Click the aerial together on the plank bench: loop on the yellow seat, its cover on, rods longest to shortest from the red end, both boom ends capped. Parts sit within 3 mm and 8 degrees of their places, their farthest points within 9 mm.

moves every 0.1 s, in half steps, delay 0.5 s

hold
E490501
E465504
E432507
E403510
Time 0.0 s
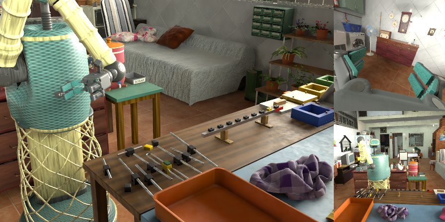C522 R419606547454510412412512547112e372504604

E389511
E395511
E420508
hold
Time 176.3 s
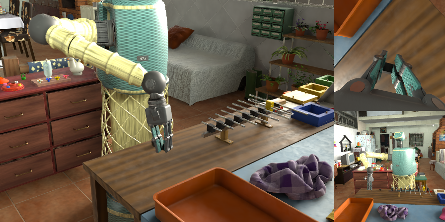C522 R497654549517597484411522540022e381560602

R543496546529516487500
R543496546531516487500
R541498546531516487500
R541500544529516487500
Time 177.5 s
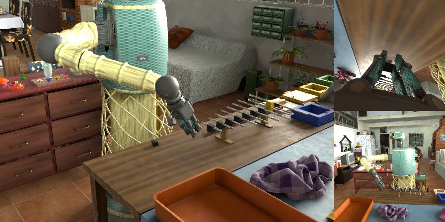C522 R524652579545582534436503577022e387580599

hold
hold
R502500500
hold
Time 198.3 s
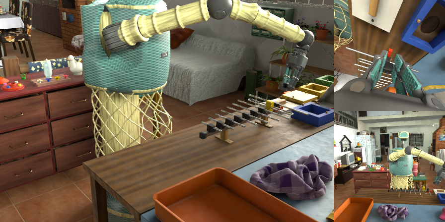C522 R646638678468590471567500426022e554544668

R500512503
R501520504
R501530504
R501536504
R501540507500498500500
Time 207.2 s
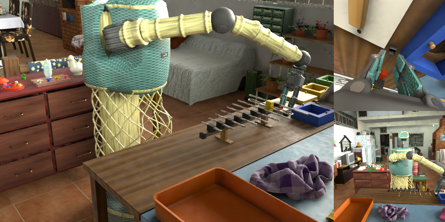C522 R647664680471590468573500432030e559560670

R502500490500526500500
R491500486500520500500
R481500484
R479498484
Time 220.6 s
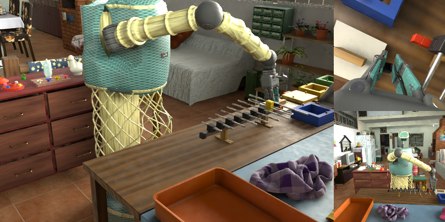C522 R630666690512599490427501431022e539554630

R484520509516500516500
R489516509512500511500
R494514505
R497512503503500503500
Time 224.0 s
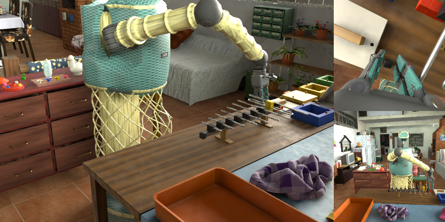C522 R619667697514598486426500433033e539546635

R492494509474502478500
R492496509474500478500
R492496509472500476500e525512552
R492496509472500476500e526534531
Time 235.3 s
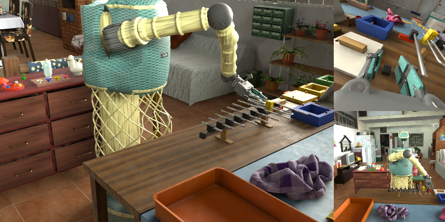C522 R618670698562544435428500431043e555556659

hold
R500508500501500502490
R500508500501500502490
R499508498501500502490
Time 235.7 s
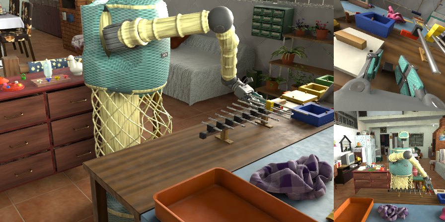C522 R618673698563543435428500430043e555558659

R499508498501500502490
R500508500501500502490
R500508500501500502490
R500508500503500500490
R500508500501500502490
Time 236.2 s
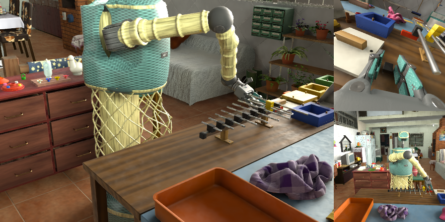C522 R618673698563543435428500430035e555558660

R500508500501500502490
R500508500501500502490
hold
hold
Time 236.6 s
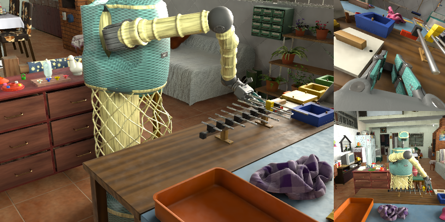C522 R618673698563543435428500430023e555558659

hold
R500504500
R500498500
R500490500
R502478499
R502468499500498503500
R503466497501494507500
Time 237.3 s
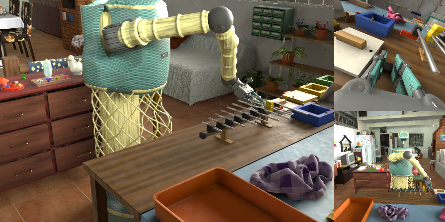C522 R618673698563543435428500430022e555558659

R507466496502492512500
R510470494501488517500e480454486
R512474493500484521500
R515480490501482526500
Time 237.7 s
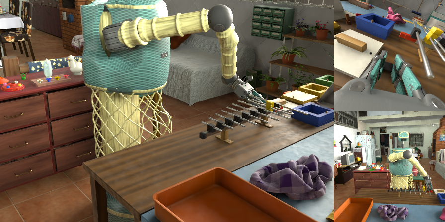C522 R618670698563544436428500430022e555556658

R517484489500482528500
R517484489502480530500
R515484490502480530500
R517484489502480530500
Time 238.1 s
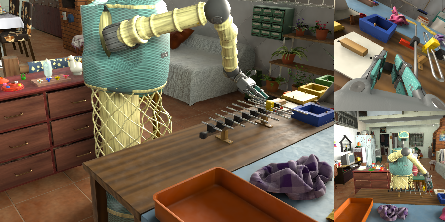C522 R620663697562551441435492425022e551548655

R517486489502480530500
R517488489503478529500
R515488487503478529500
R514490488500480528500
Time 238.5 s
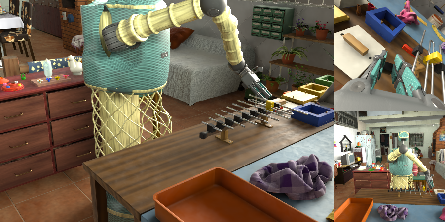C522 R624659694557566451451478415022e544537649

R517488489500480528500
R517490489500480528500
R517490489502480530500
R517490489502480530500
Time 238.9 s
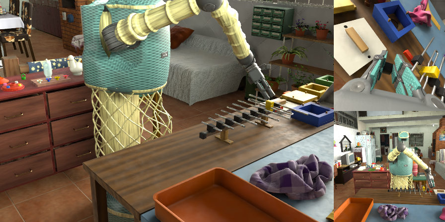C522 R627656692549577459469472409022e541533646

R515490487500478528500
R514492488500478528500
R514492488499480530500
R515490487499480530500
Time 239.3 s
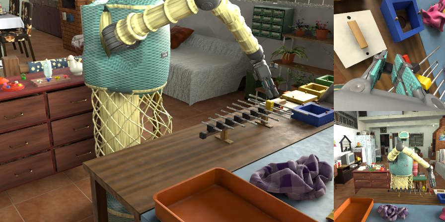C522 R631654689535588467493468406022e538532643

R515490490502480530500
R515492490502480530500
R515494487500478528500
R517496489500478528500
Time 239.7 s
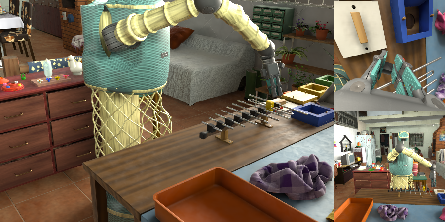C522 R634652686519594472515469406022e539537641

R517494489499480530500
R514496488499480530500
R514496488500480528500
R514498488501480526500
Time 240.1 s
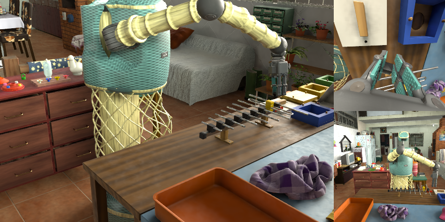C522 R638650684501597475537476410022e543544642

R515500490499482524500
R512504493498484523500
R508508494498486520500
R506514495500492513500
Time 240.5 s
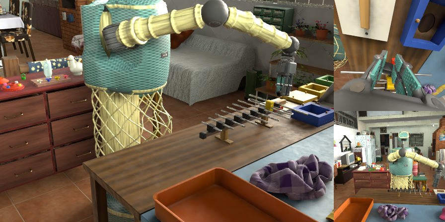C522 R641649681483595474554487417022e549551648

R505516496501496507500
R502514496498496504500
R500512500
R498508501
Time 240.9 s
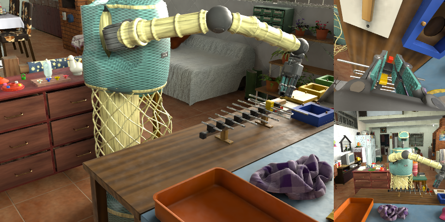C522 R644649679471591471566497425022e554558655

hold
R500500500
hold
hold
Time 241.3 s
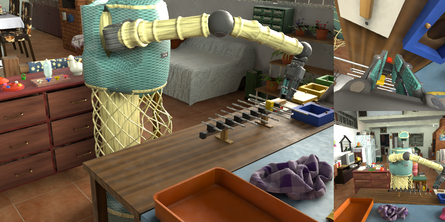C522 R644652678468590470568500427022e555562657

hold
hold
R500502500
R500506500
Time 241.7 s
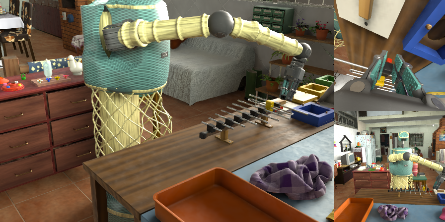C522 R644653678468590470568500427022e555562657

R500516500
R500524500
R500526500
R502526499
R500524497
R502522496
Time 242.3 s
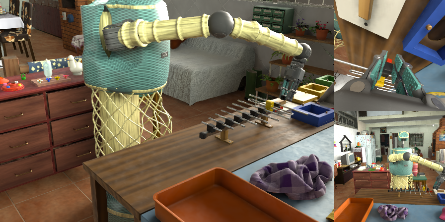C522 R644654678468590470568500427022e556563657

R502520496
R502518496
R500512497
hold
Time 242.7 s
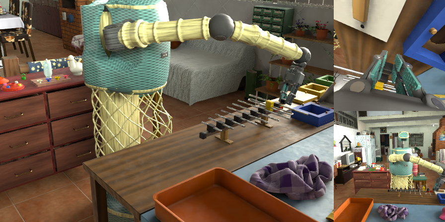C522 R645660678468590470568500427022e556567658

R500502500
hold
R500500500
hold
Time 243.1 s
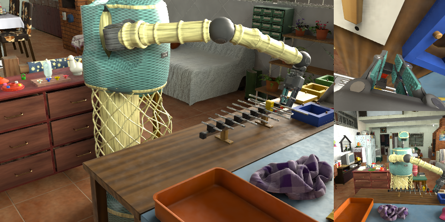C522 R645664677468590470568500427022e557570658

hold
hold
R497500497
R495500497
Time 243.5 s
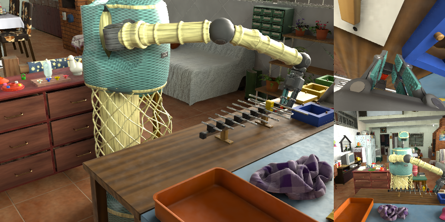C522 R645665677468590470568500427022e557570658

R490498495
R489498493
R489500491500504500500
R491500489501508502500
R491500489501510502500
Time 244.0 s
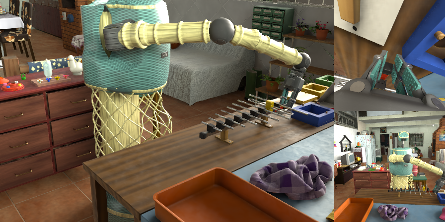C522 R645665677468590470568500427022e557570657

R488502489498508501500
R487502487498506501500
hold
R487502487
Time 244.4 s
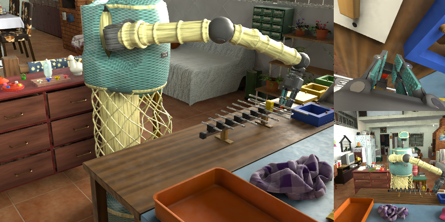C522 R643665676468590471566500425022e556569655

hold
hold
R488502489
R494500492
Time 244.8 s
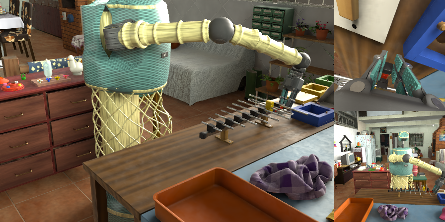C522 R643665676468591473564500423022e555569654

R499500498
R501500502
R503500500
hold
R503500503
hold
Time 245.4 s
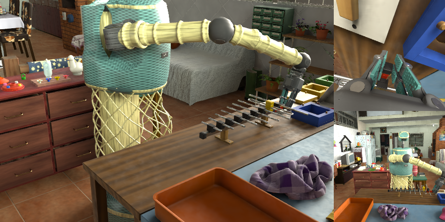C522 R643665676467591473564500423022e555569655

hold
hold
R499498498
hold
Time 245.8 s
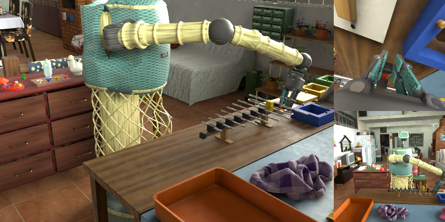C522 R644665675466590473563500422022e556570656

R497500497
R496500498
R493500495
R492498494
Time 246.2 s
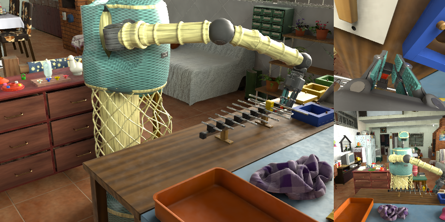C522 R644665676466590473563500422022e556570657

R489500491
R487500490
R487500490
R487500487
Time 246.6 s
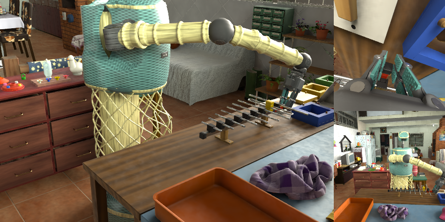C522 R644665675467590473563500423022e556570656

hold
hold
R491500489
R494500492
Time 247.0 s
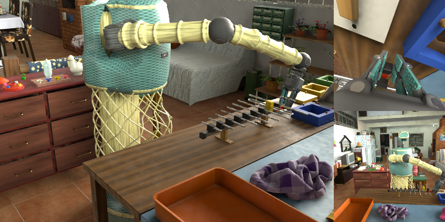C522 R643665676468591473564500424022e555569654

R497498497
R501498502
R503498500
hold
R503498500
R501498502
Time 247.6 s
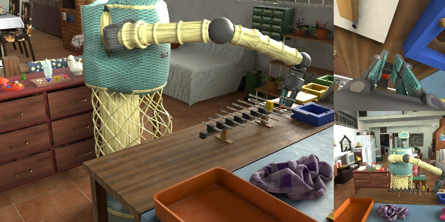C522 R643664675467591473564500423022e555569654

hold
hold
R497500497
R493500495
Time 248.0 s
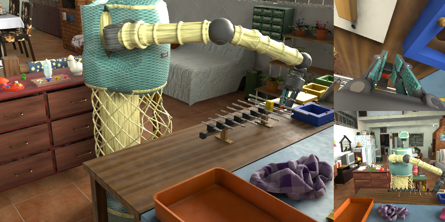C522 R644664675466590473563500422022e556570656

R492500494
R488500492
R487500490
R485500489
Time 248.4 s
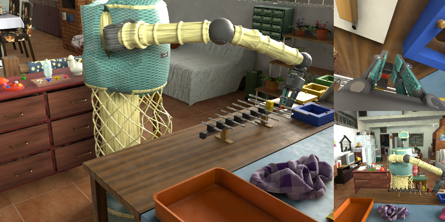C522 R644664676466590473563500422022e556570656

R486500486
hold
hold
R488500489
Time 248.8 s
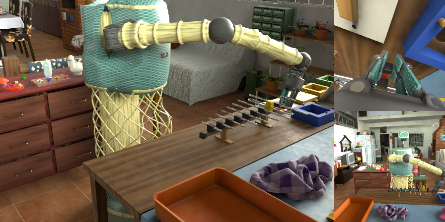C522 R644664676468591473564500423022e555569655

R491500492
R493500495
R496500498
hold
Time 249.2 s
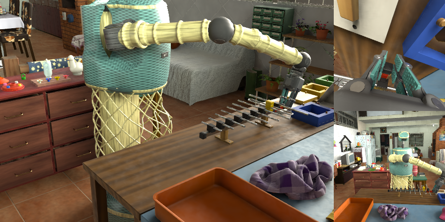C522 R644664675468591474563500423022e555568654

hold
hold
hold
hold
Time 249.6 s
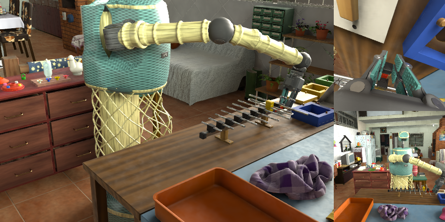C522 R644664675467591473563500423022e555569655

R496498495
hold
R495498497
R494500500
R494502500
R495504497
R496504495
R498504494
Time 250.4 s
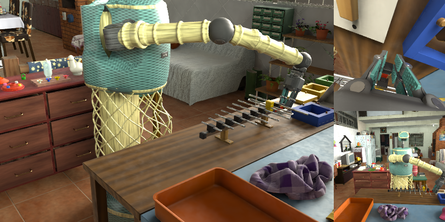C522 R644664675467590473563500423022e556569655

R499504493
hold
R496500498
R496498501
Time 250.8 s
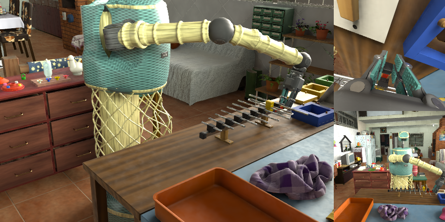C522 R643664676467590473563500422022e556570655

R494498500
R496498498500500503500
R495498497
R495498497498500501500
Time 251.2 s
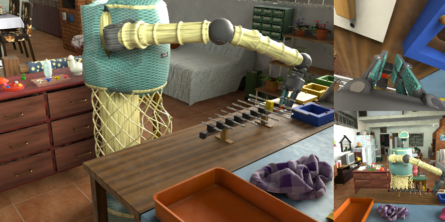C522 R643665675466590473563500422022e556570655

R493498495498498501500
R493498495
R493498495498500501500
R493498495
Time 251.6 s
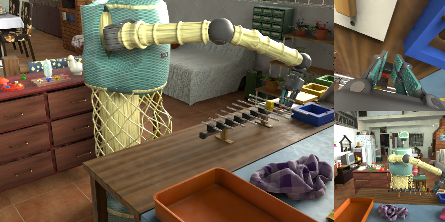C522 R642665674465590472564501423022e555570655

R493498495
R492498494
R492500494
R491500492498500501500
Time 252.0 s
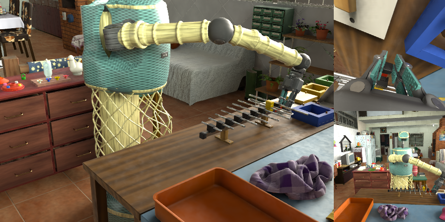C522 R642665673465590472564501423022e555569654

R492500494498502501500
R491500492498502501500
R491500492498502501500
R497498500500500500500
hold
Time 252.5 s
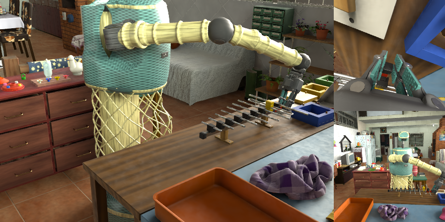C522 R642665673466590472563500423022e555569653

hold
hold
R497498500
hold
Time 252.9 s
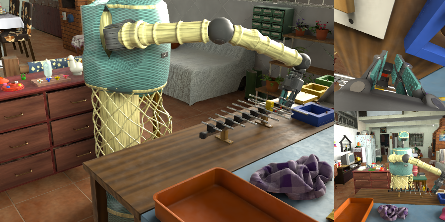C522 R642665673466590473562500422022e555569653

hold
R498498501
hold
hold
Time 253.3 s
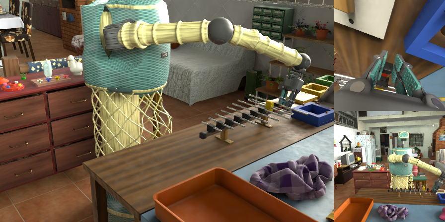C522 R642665673466590473562500422022e555569653

hold
R498498501500498500510
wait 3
R499500498
hold
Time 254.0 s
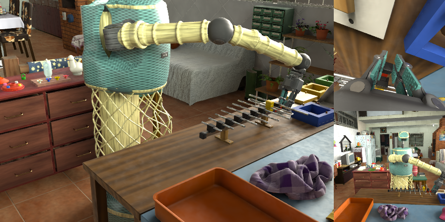C522 R642665673466590473562500422022e555569653

hold
R501498502
R503494503
R504488505
R504480505
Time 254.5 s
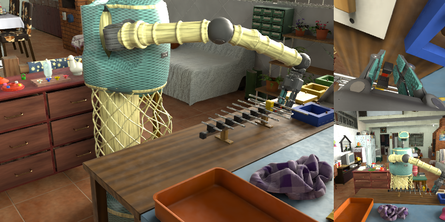C522 R641665673466590473563500422032e555569653

R506470508500502500500
R506460510
R502450514
R496442517
